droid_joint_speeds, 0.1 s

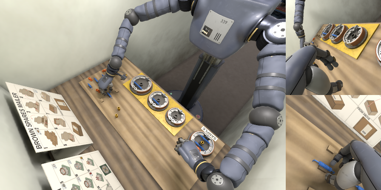R joints 55 47 -82 79 38 -41 54, 619 -288 36, 0 0 -100, 100 1 0, 11, tips 15 29 124, 15 64 125, 7 44 74, -10 40 66, -22 39 59. L joints 55 33 -41 46 98 -103 -113, 565 272 144, 1 -24 -97, 44 87 -21, 31, tips 15 -24 124, 24 -70 125, 7 -70 126, -10 -40 66, -22 -39 60. Torso joints 787. Base. Camera 806 240 800, -39 -40 -83, -75 66 3

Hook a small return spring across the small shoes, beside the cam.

[-0.01, 0.00, 0.00, 0.00, -0.01, 0.00, 0.00, 0.89, 0.000, 0.000, 0.000, 0.000, 0.000, 0.000, 0.000, 0.000, 0.000, 0.000, 0.000, 0.000, 0.000, 0.000, 0.000, 0.00, 0.00, 0.00, -0.01, 0.00, 0.00, 0.00, 0.67, 0.000, 0.000, 0.000, 0.000, 0.000, 0.000, 0.000, 0.000, 0.000, 0.000, 0.000, 0.000, 0.000, 0.000, 0.000, 0.000, 0.000, 0.000, 0.00]
